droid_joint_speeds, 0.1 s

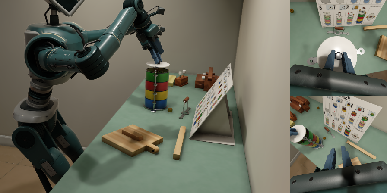R joints 99 54 -61 111 -89 89 30, 476 -184 358, 52 30 -80, 50 -87 -1, 17. L joints 92 45 -73 109 -97 80 30, 508 122 248, 41 -29 -86, -57 -82 1, 20. Torso joints 388. Base. Camera 348 -1437 590, 6 94 -32, 100 -5 4

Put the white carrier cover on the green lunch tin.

[0.00, -0.01, 0.00, 0.00, 0.00, 0.00, 0.00, 0.85, -0.06, 0.03, -0.02, 0.03, -0.05, -0.05, 0.00, 1.00, 0.000, 0.000, 0.000, 0.00]
